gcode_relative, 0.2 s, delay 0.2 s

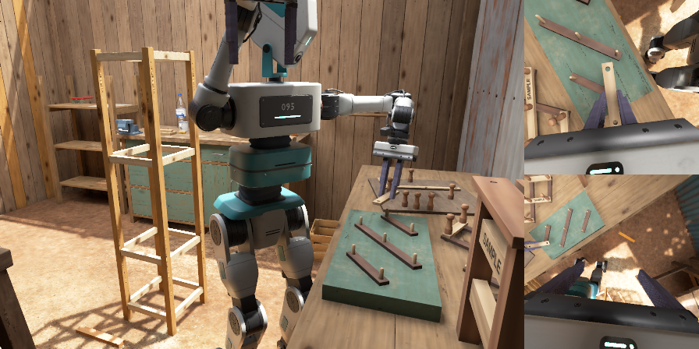R 406 -241 544, 0 0 -100, 0 -100 0, 128. L 355 256 129, 8 -24 -97, -95 -33 0, 25. Base. Camera 1126 -659 515, -83 48 -27, 50 87 -1

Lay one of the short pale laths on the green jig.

T2 G91 G1 X1.7 Y-15.5 Z-12.9 A0.0 B0.2 C-4.5 S0.0
